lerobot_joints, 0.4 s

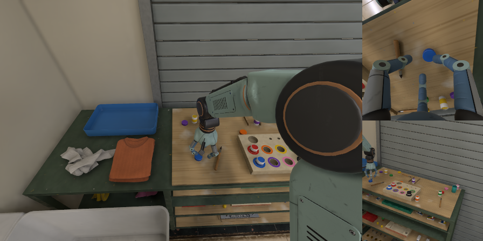R joints -12 17 105 -4 48 -26, 443 90 70, 1 -1 -100, 77 64 0, 50, tips 0 -33 146, 28 16 147, -28 16 146. Torso joints 167. Base. Camera 63 206 621, 73 -3 -69, -5 -100 0
{"j1.pos": -11.7, "j2.pos": 16.8, "j3.pos": 104.7, "j4.pos": -4.1, "j5.pos": 47.5, "j6.pos": -25.8, "grip.pos": 35, "thumb_x.pos": 0.0, "thumb_y.pos": -33.2, "thumb_z.pos": 146.3, "index_x.pos": 28.3, "index_y.pos": 16.4, "index_z.pos": 146.7, "middle_x.pos": -28.3, "middle_y.pos": 16.3, "middle_z.pos": 146.3, "t1.pos": 166.6, "forward.pos": 0.0, "left.pos": 0.0, "turn_left.pos": 0.0}

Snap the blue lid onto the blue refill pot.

{"j1.pos": -13.4, "j2.pos": 19.4, "j3.pos": 103.7, "j4.pos": -3.6, "j5.pos": 46.1, "j6.pos": -26.1, "grip.pos": 35, "thumb_x.pos": 0.0, "thumb_y.pos": -33.3, "thumb_z.pos": 146.3, "index_x.pos": 28.3, "index_y.pos": 16.6, "index_z.pos": 146.6, "middle_x.pos": -28.5, "middle_y.pos": 16.3, "middle_z.pos": 146.2, "t1.pos": 166.6, "forward.pos": 0.2, "left.pos": 0.0, "turn_left.pos": 0.0}
